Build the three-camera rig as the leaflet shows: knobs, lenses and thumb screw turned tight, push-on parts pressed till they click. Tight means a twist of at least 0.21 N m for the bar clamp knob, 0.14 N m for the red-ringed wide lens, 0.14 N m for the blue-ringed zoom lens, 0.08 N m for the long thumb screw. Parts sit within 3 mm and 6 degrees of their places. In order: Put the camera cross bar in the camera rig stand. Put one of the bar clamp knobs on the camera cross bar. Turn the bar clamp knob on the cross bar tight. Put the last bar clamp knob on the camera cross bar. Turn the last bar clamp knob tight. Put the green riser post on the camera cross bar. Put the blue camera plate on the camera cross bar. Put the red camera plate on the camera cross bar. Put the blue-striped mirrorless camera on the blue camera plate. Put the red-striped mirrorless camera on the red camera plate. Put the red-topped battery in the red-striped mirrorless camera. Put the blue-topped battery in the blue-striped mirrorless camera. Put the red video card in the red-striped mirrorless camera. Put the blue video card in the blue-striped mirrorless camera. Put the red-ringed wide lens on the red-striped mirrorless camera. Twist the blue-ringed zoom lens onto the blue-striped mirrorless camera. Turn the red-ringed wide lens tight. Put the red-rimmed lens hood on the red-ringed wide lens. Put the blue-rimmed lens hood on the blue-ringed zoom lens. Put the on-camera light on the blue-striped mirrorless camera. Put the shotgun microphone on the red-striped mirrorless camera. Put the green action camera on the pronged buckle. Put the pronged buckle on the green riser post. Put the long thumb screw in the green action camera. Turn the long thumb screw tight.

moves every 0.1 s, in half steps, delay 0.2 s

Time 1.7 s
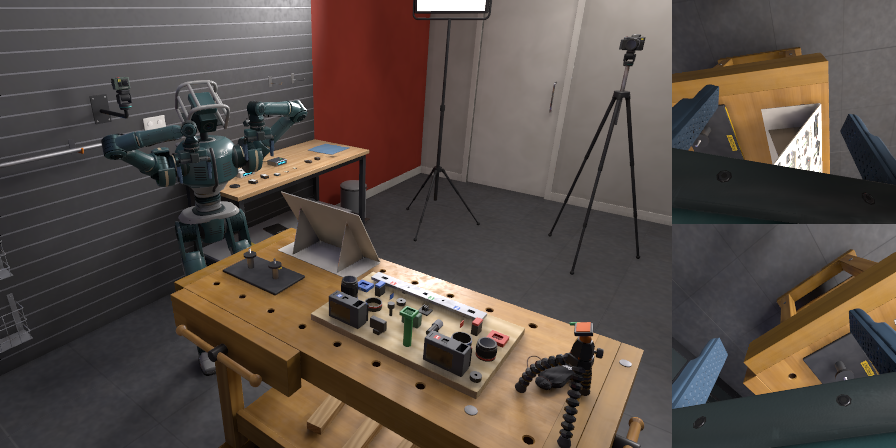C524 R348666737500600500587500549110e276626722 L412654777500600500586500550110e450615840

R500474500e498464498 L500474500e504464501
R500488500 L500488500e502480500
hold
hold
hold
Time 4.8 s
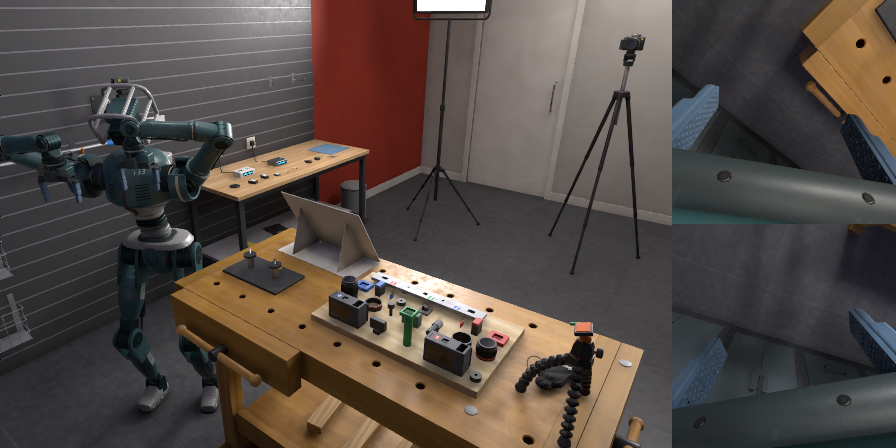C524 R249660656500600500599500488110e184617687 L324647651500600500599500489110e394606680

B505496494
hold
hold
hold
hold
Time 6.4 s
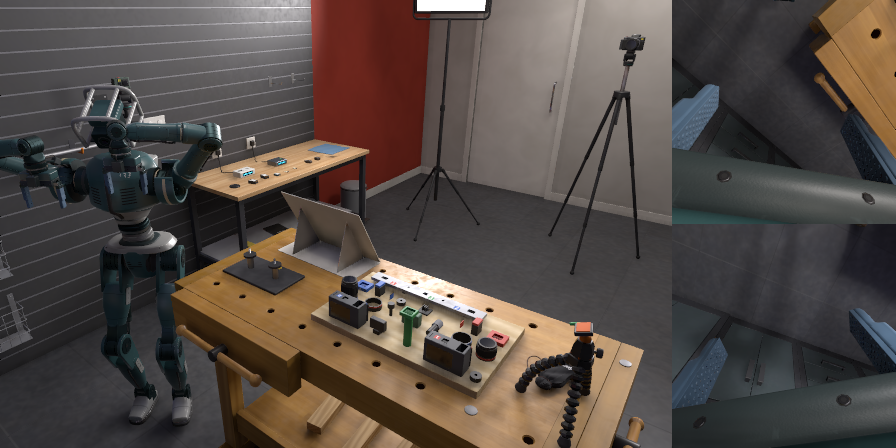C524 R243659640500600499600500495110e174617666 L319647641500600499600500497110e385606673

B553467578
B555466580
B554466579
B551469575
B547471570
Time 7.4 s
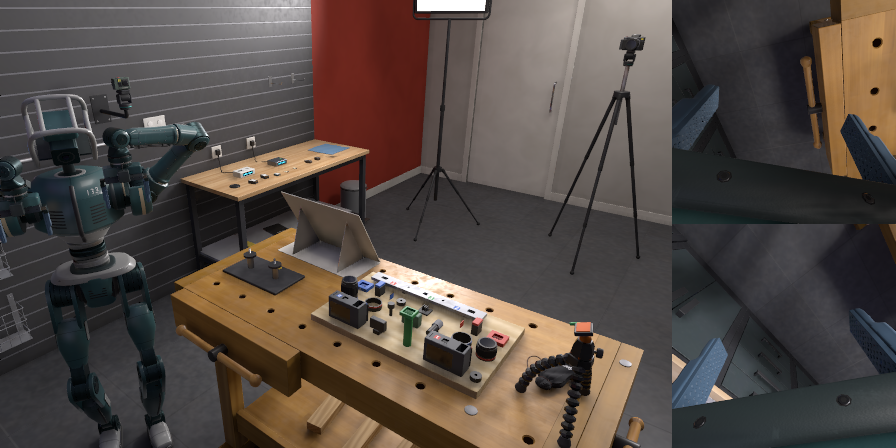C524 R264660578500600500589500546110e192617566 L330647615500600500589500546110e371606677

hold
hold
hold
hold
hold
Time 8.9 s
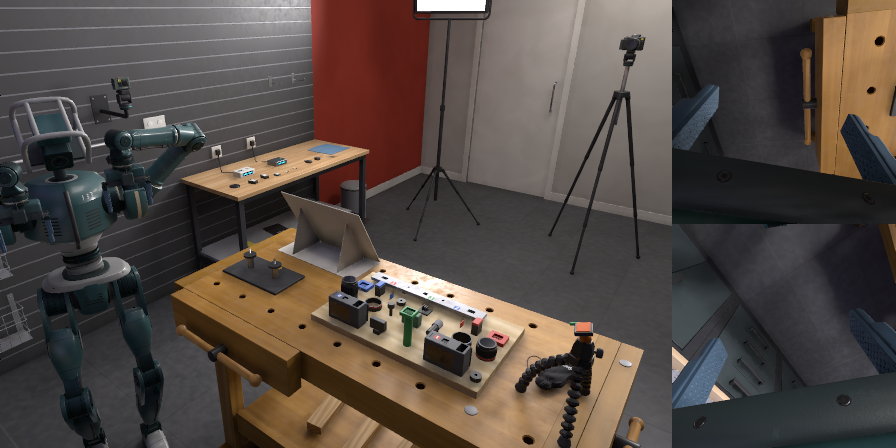C524 R273659564500600500584500554110e202617545 L334647608500600499583500555110e369606673

B537483527
B541481530
B544480532
B548478534
B551477536
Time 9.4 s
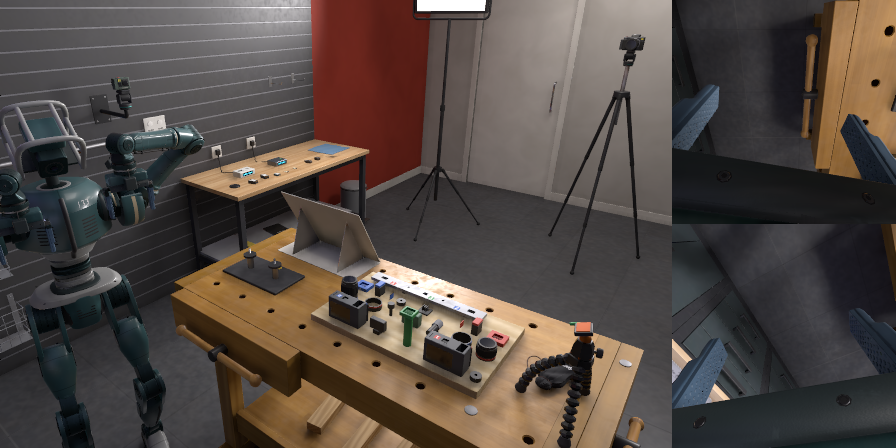C524 R284659547500600500579500562110e215617521 L341647596500600499578500563110e370606663

B554475538
B557474541
B560473543
B562473544
B564472545
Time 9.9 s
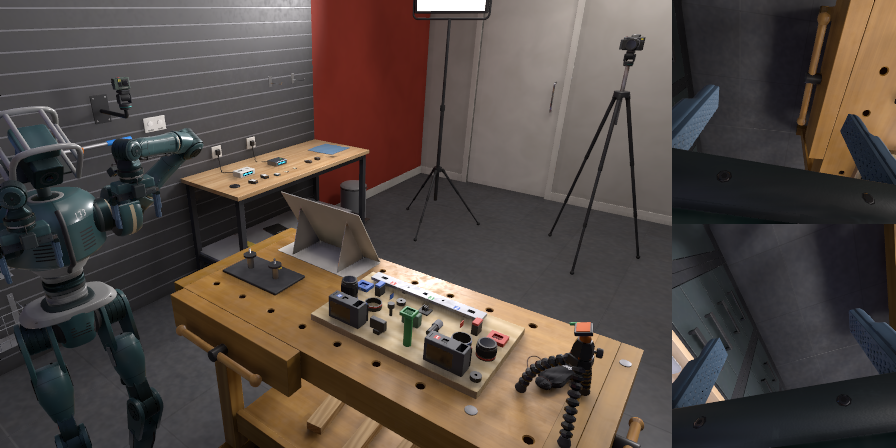C524 R303659522501600500570500572110e238617487 L353647578500600499569500572110e372606649

B566471547
B567471548
B568470549
B570469550
B572468551
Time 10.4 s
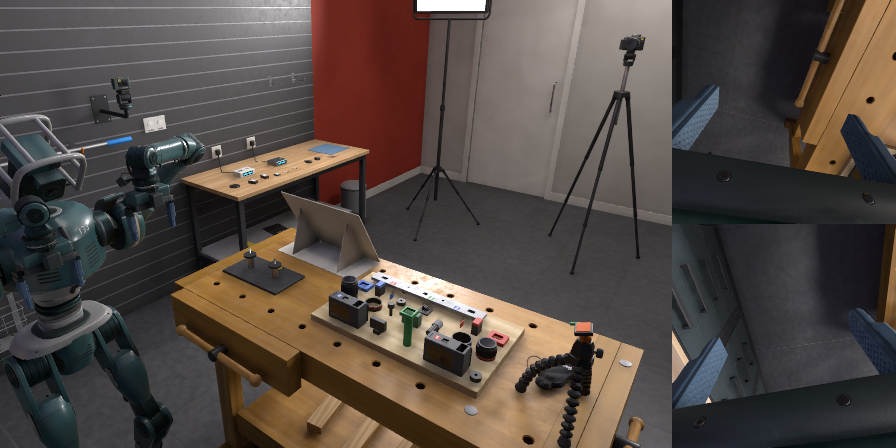C524 R332660495500600500557500582110e273617450 L371647559500600500556500583110e378606632

B572469550
B571469550
B571469551
B571469551
B572469552
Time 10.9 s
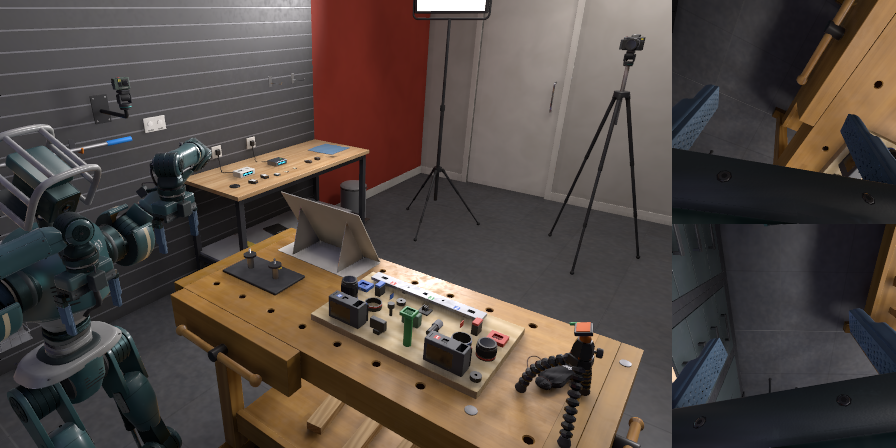C524 R367659472500600500541500591110e318617417 L395647542500600500540500592110e388606615

B570469550
B569469549
B567470548
B567471548
B566471547
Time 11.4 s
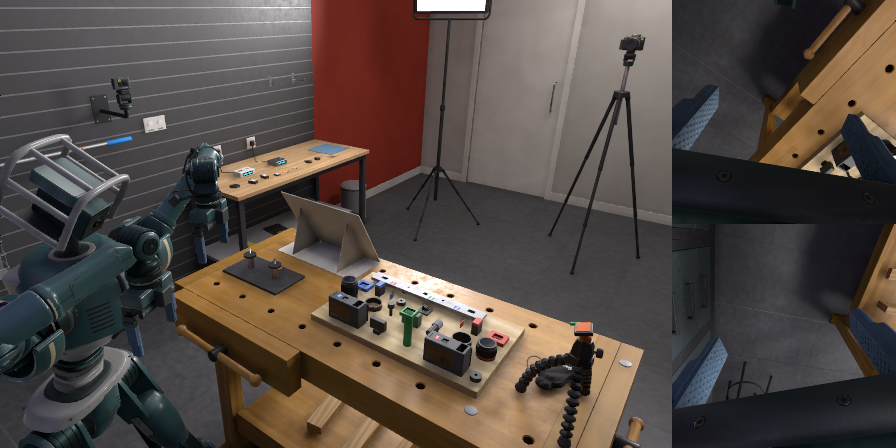C524 R407660455500600500523500597110e368617393 L421647530500600500522500597110e401606600

B563472544
B561473543
B557474541
B555475540
B553476538
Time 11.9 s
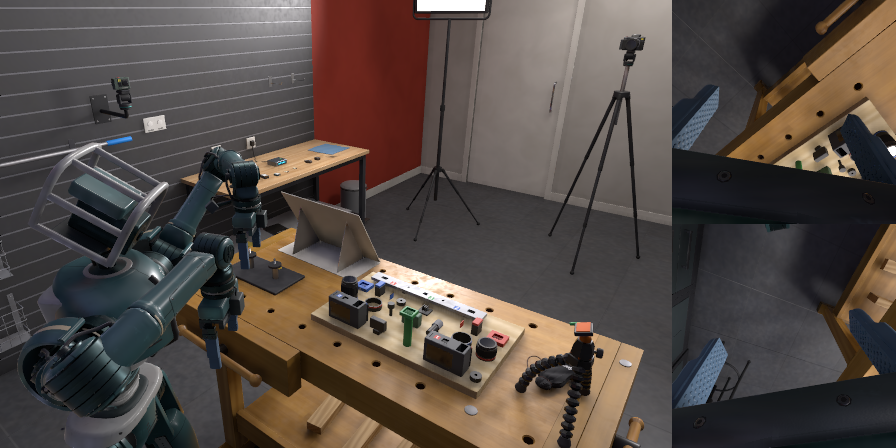C524 R444660447500600500507500600110e417617379 L446647522500600500506500600110e415606589

B550478536
B546479533
B542481530
B538482527
B535484525
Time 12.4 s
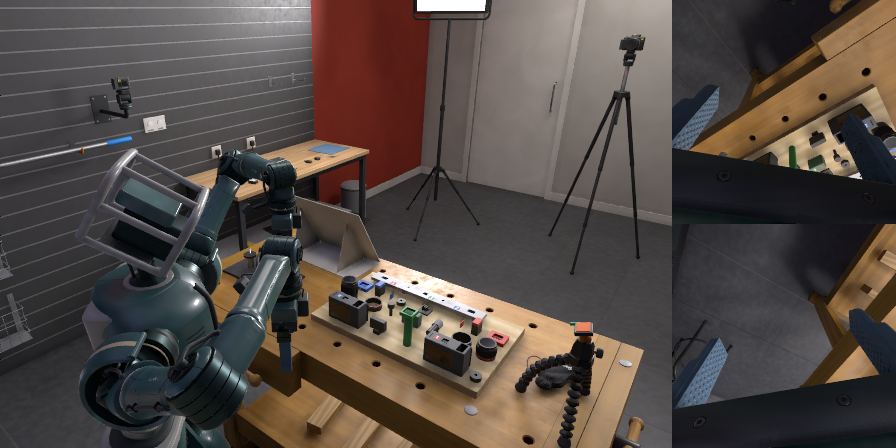C524 R476660445500600500493500600110e458617374 L467647520500600500492500600110e427606582

B530485522
B527487519
B523489516
B519491514
B514493511
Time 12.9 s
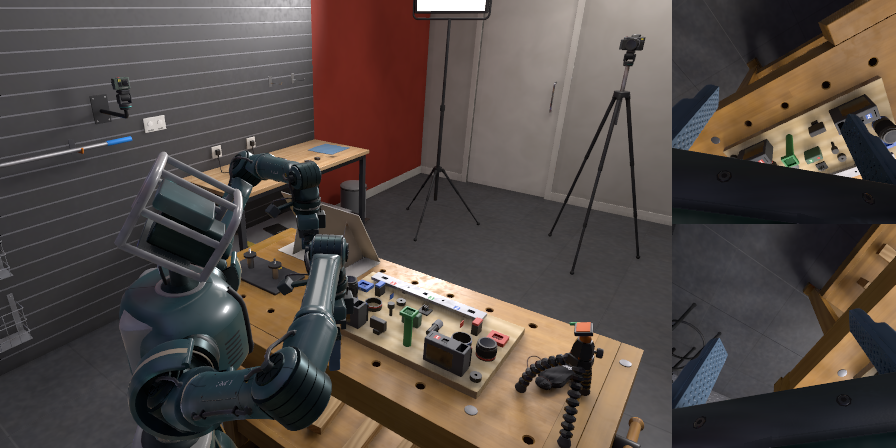C524 R496660446500600500485500599110e484617373 L481647520500600500484500599110e435606578

B510495507
B506498504
hold
hold
hold
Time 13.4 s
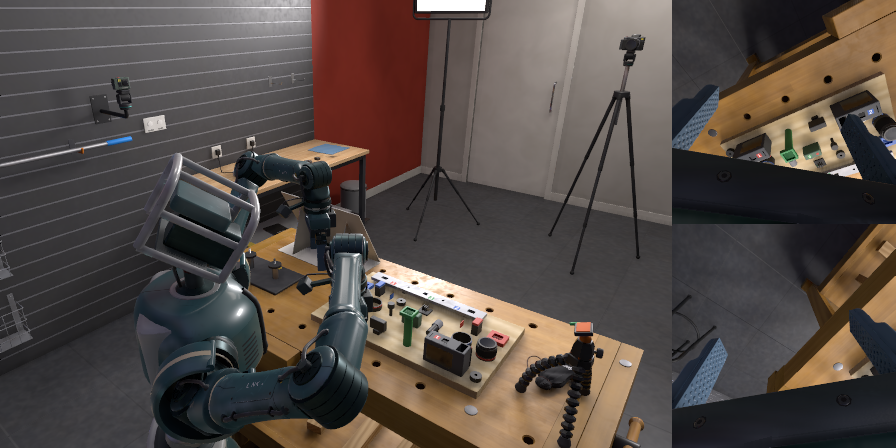C524 R504660447500600500481500598110e495617374 L486647520500600500480500598110e439606577

hold
hold
hold
hold
hold
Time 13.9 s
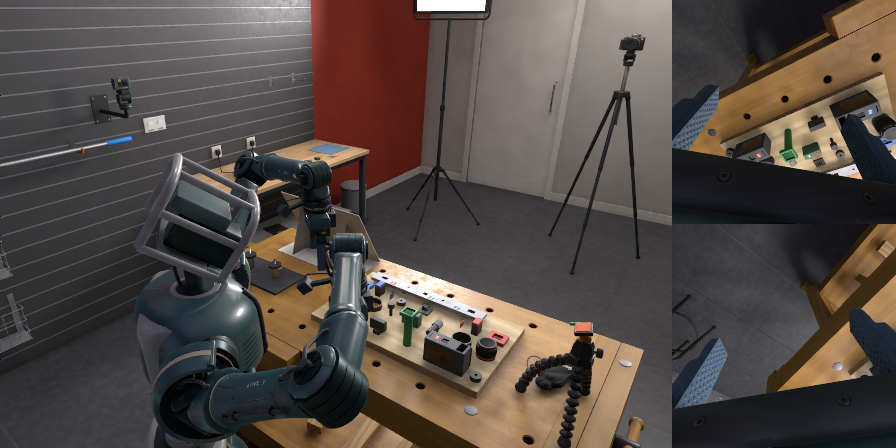C524 R504659447500600500481500598110e495617374 L486647520500600500480500598110e439606577

B502500500
B510498501
B522496502
B536494503
B547493504
B556491505
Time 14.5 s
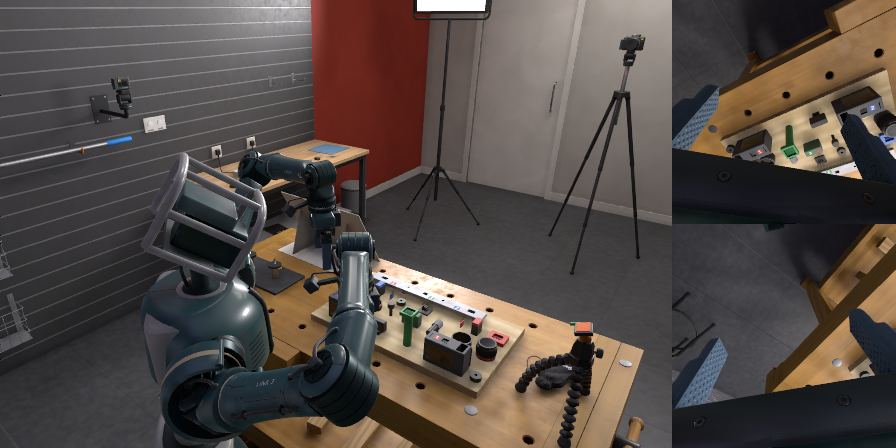C524 R509659448501600500481500598110e500617374 L491647521501600500480500598110e443606577

B562490505
B565489505
B564489505
B561490505
B554491505
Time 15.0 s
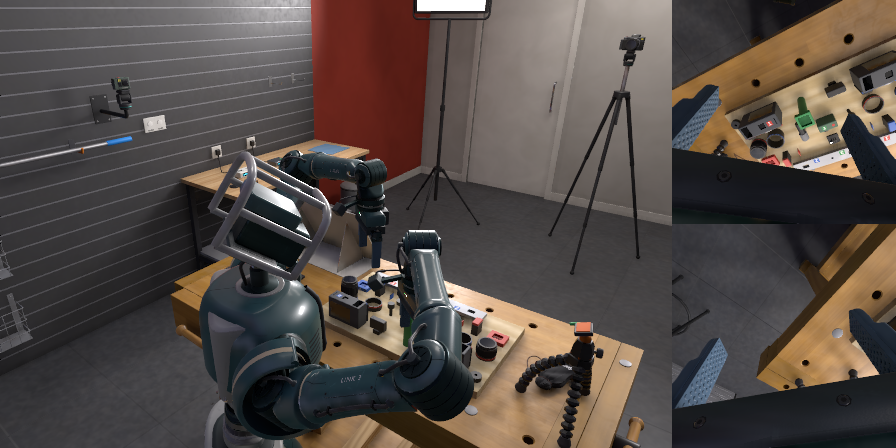C524 R541660450500600500479500598110e530617377 L522647523500600500478500598110e470606578

B544493504
B533495503
B521497502
hold
hold
